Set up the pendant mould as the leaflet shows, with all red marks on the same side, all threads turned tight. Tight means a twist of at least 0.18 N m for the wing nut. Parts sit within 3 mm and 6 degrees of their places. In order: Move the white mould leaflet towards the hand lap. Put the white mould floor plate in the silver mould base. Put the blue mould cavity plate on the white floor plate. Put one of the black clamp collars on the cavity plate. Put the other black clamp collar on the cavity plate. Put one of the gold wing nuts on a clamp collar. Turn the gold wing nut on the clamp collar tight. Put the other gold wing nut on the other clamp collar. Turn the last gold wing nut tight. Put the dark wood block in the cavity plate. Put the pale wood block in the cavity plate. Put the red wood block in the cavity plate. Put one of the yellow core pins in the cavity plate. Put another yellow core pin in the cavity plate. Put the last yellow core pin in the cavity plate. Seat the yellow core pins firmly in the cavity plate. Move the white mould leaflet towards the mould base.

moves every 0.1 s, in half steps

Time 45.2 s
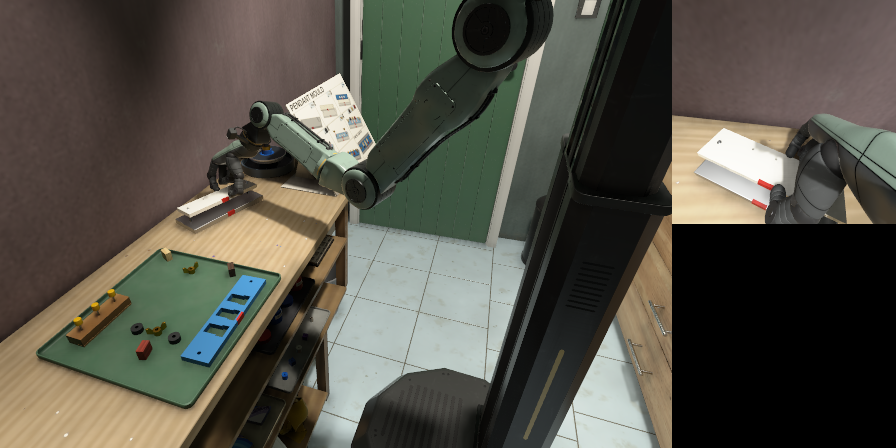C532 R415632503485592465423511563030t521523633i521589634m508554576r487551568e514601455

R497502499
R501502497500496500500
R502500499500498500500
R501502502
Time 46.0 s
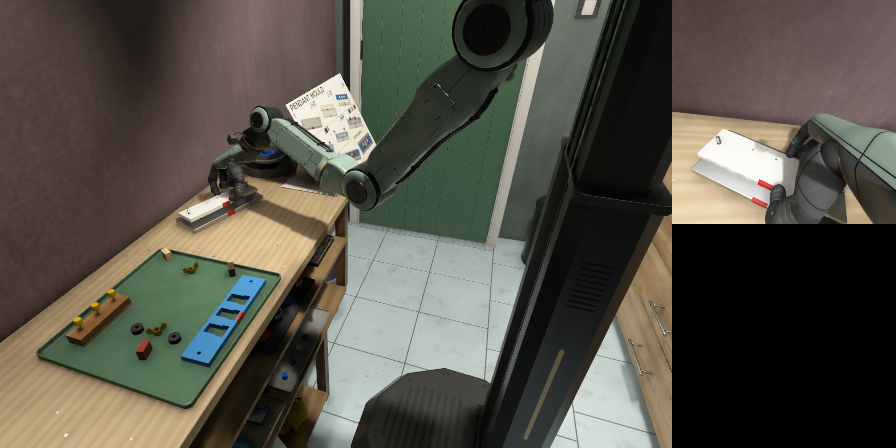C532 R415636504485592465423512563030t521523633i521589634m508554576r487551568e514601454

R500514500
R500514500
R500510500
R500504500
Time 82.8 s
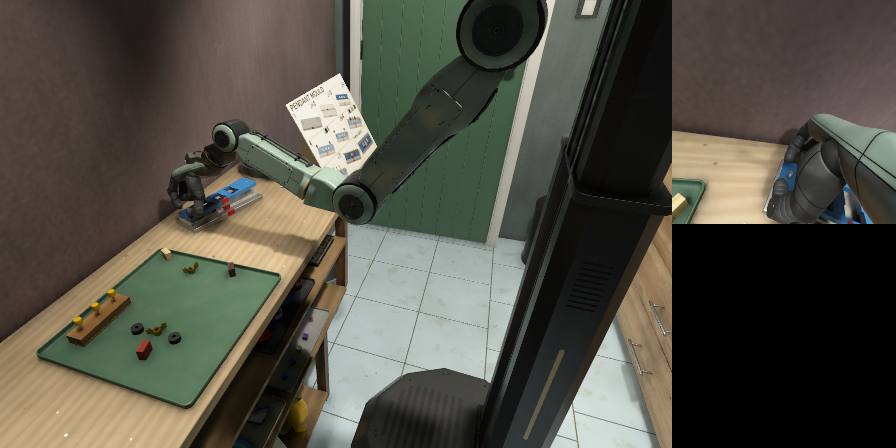C532 R395632479478594473422500563012t522533629i524575626m508553580r487550571e508603442

Rt502510494i501495499
R500504500500498500500t500492500i499505504m500499502r500499502
Rt500493503i499503505m499499510r500498509
Rt499497503i499500504r500498509
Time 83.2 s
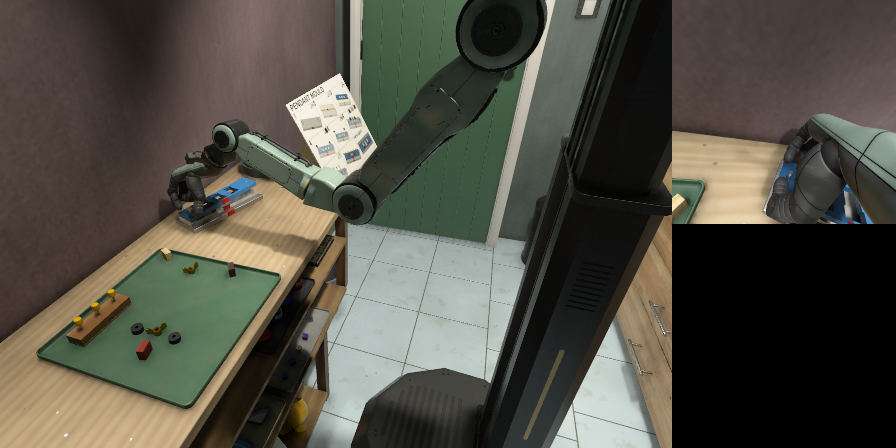C532 R395633479478594473422500563015t523531629i524576630m508552586r487549576e508603442

Rm500500507
R500500500t500505500i501495500
Rt500505500i501495500
Rt500505500i501495500
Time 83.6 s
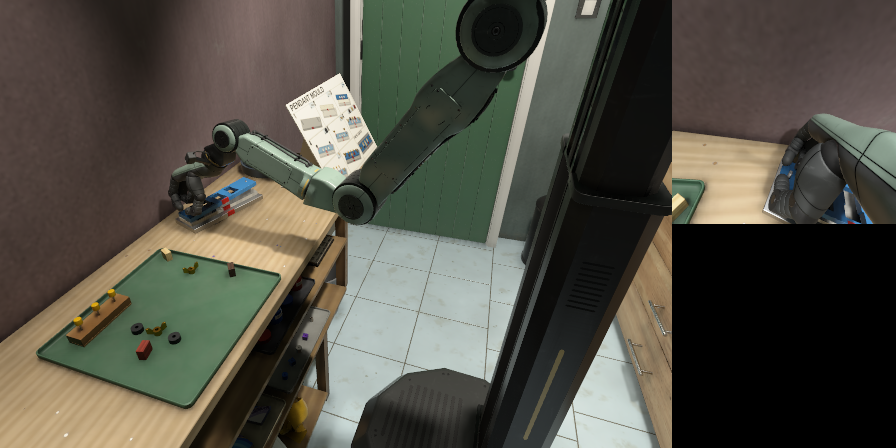C532 R395633479478594473422500563006t522537629i525570631m508552590r487548580e508603442

Ri500495500
Rt500503500i500495500
Rt500503500i501495500
Rt500504500i501496500
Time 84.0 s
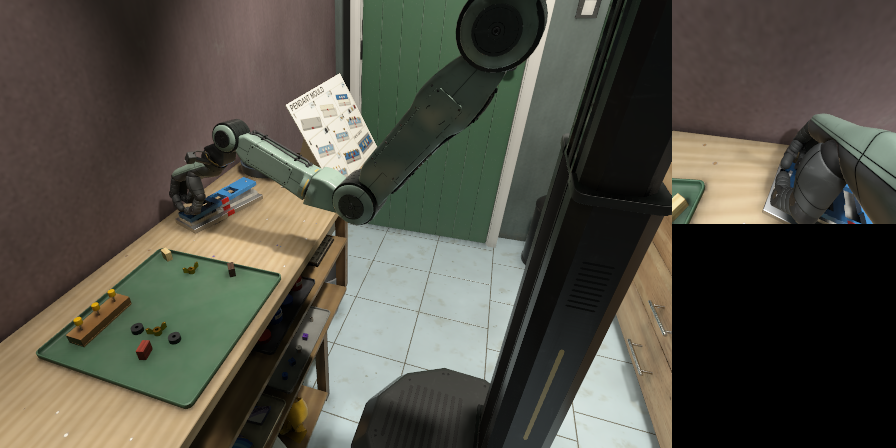C532 R395633479478594473422500563000t522540629i525564631m508552590r487548580e508603442

Rt500505500i500497500
R501494502t500501500i499507500
R506474504t500496500i499511500
R514462518504500499500t500491500i499513500
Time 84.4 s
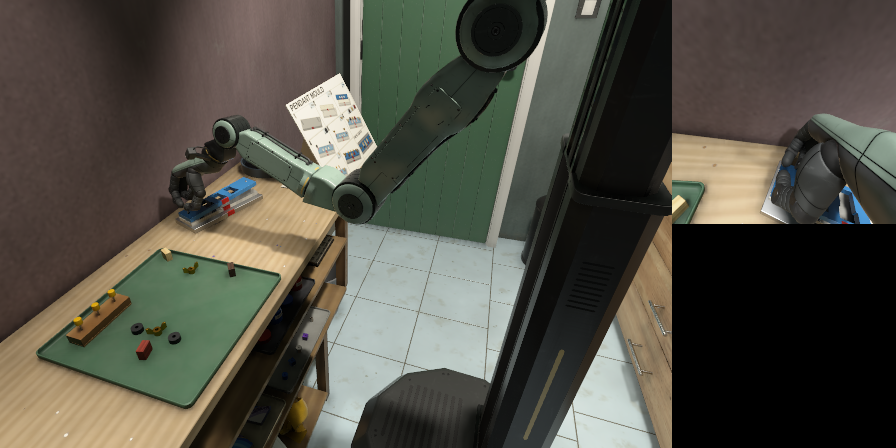C532 R396629480478594474422500563002t522541629i524572631m508552590r487548580e508602442

R535470541507500496500t500489501i498512499
R552484561508500491500t500489501i498511499
R560492573508500491500t500489501i498511500
R560492575508500493500t499489502i498511503
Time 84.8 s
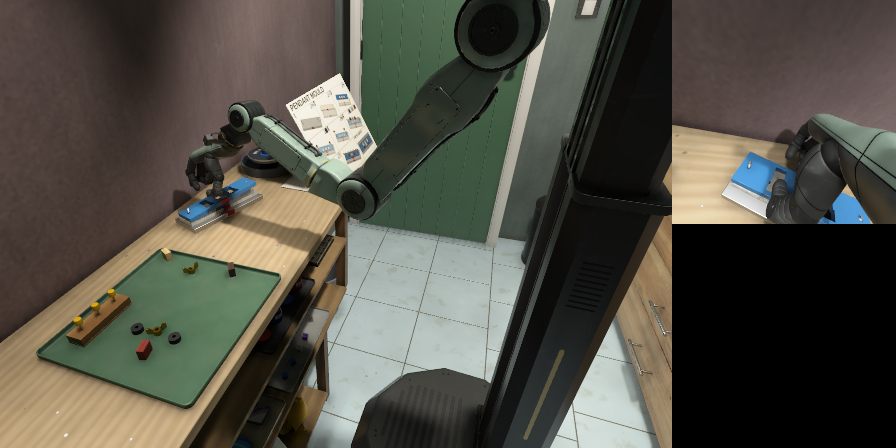C532 R407626494483596480423500563023t522527630i522586630m508552590r487548580e510602446

R562492574510500491500t497490506i498510507
R559494569510500491500t497494505
R549500558508500493500i499502503
R535506543506500494500
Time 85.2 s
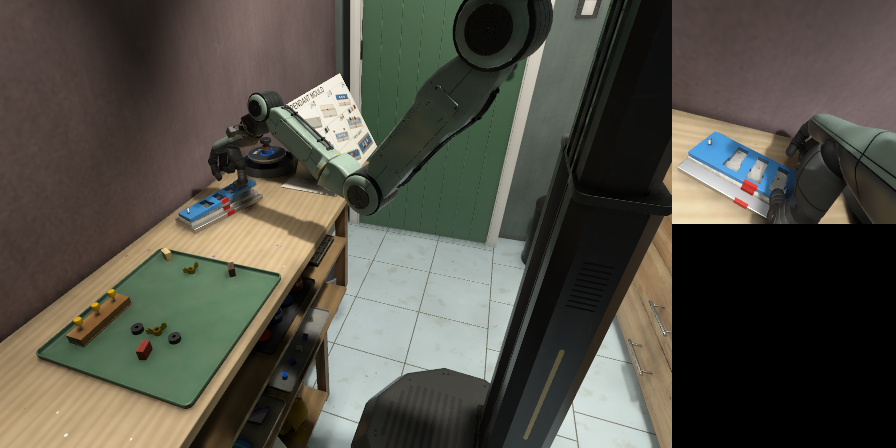C532 R419625509488598486423500563035t519519636i520594637m508552590r487548580e514603451

R518504522
Rt501500500
R500500500500500500500
hold
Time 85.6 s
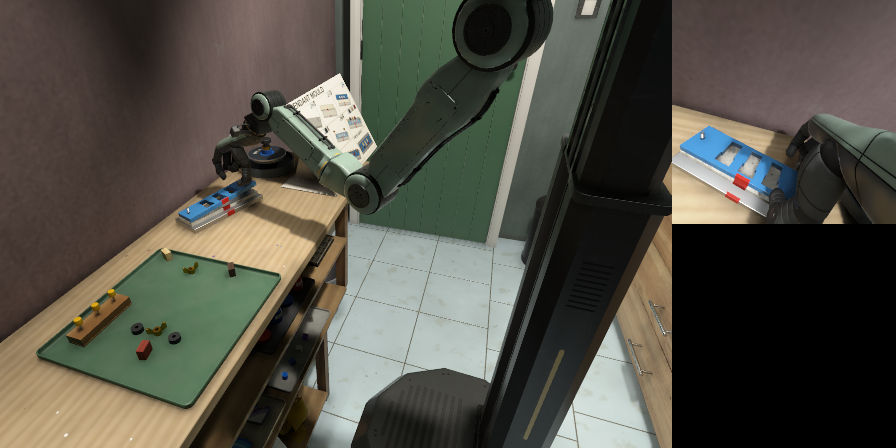C532 R421625510489598486422500563035t520519636i520594637m508552590r487548580e515603452

hold
R498514501
R497528499t500501499
R499530498t500503500i500497500m500500499r500500499
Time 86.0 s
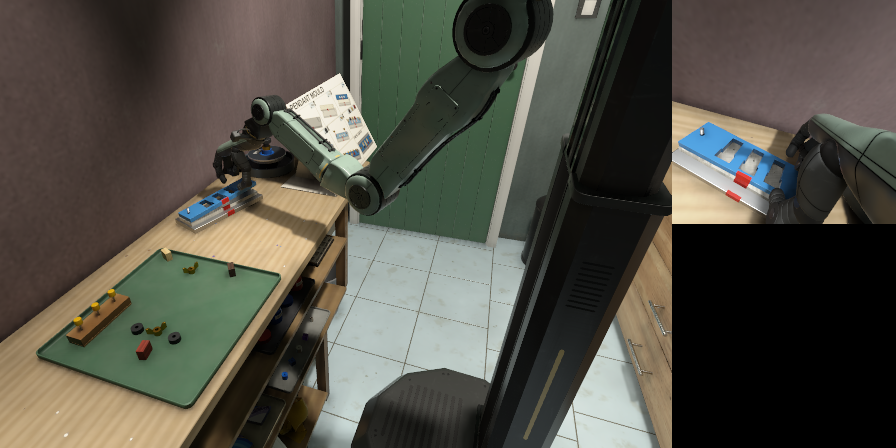C532 R420629510489598486422500563035t520519635i520594637m508552590r487548580e515603452

R500522500t500501498i500499498m500501500r500500501
R500512500r500500501
hold
Rt500499500
